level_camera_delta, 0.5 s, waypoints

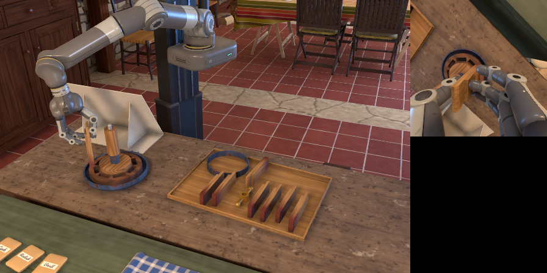R -475 733 1335, 20 98 -3, -94 18 -27, 13, tips 0 -46 175, 30 4 174, 0 -10 165, -30 4 174. Base. Camera 957, -1 49 87, 100 2 0

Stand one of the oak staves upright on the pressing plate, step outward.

R489538529502489500487t500505500i500501501m500495497r500500501 B500500500
